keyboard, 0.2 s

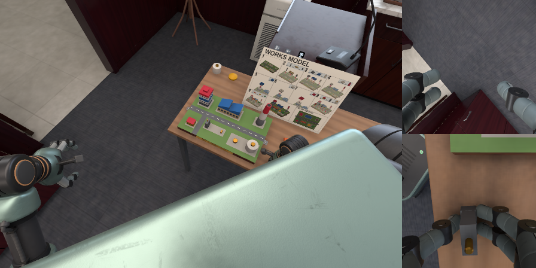R 320 813 251, -1 100 0, 42 0 91, 14, tips 0 -16 145, 12 15 146, -12 15 146. L -389 525 181, -18 89 42, 19 45 -87, 66, tips 0 42 145, 12 -41 147, -12 -41 147. Base. Camera 830, 0 89 46, 100 0 0

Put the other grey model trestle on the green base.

R> x14 thumb 0 3 -1 index 0 -3 -1 middle 0 -2 -1
